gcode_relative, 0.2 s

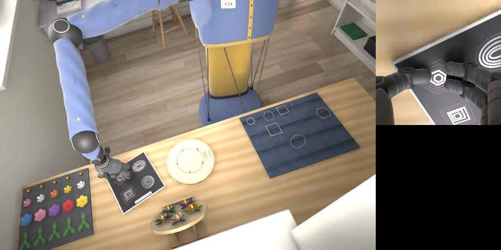R 766 -662 791, -1 2 -100, -1 100 2, 18, tips 0 -22 158, 15 18 159, -15 20 160. Base. Camera 1193 -225 1848, -53 -7 -84, 7 99 -13

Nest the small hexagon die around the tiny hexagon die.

G91 G1 X-0.3 Y-0.4 Z-1.2 A0.0 B0.0 C0.0 S23.5
M100 (thumb) 0.0 -3.6 -0.3
M100 (index) 0.0 2.4 0.1
M100 (middle) 0.0 4.4 0.4
